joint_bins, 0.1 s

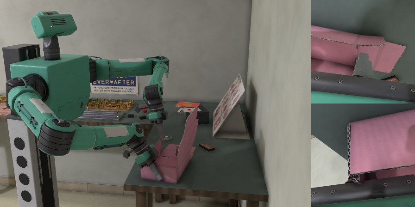R joints 81 37 -104 111 -141 69 -92, 617 -127 23, 58 1 -81, -2 100 0, 10. L joints 90 39 -99 117 -106 74 -99, 537 115 93, 24 -10 -97, 0 99 -10, 0. Torso joints 589. Base. Camera 1065 -1329 714, -35 89 -29, 93 36 -1

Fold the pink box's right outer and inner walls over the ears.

130 129 129 131 131 130 127 20 125 135 129 134 137 127 125 0 128 128 128 128
